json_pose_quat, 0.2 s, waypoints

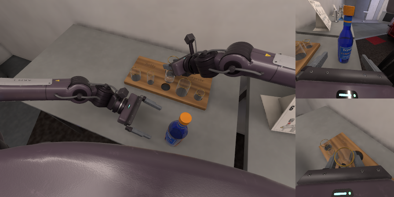R 566 -12 164, 55 52 -65, 69 -72 0, 47. L 303 24 128, -17 -92 -34, -98 18 0, 110. Base. Head 10 60. Camera 121 13 615, 49 9 -87, 17 -98 0
{"right": {"position": [0.566, -0.012, 0.164], "rotation": [0.155, -0.843, -0.337, -0.391], "gripper": 0.047}, "left": {"position": [0.303, 0.024, 0.128], "rotation": [0.441, 0.525, -0.629, 0.367], "gripper": 0.110}, "base": [0.000, 0.000, 0.000], "head": [0.175, 1.048]}

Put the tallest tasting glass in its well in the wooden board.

{"right": {"position": [0.550, 0.000, 0.134], "rotation": [0.163, -0.835, -0.355, -0.387], "gripper": 0.042}, "left": {"position": [0.303, 0.023, 0.127], "rotation": [0.441, 0.525, -0.629, 0.366]}, "head": [0.171, 1.048]}
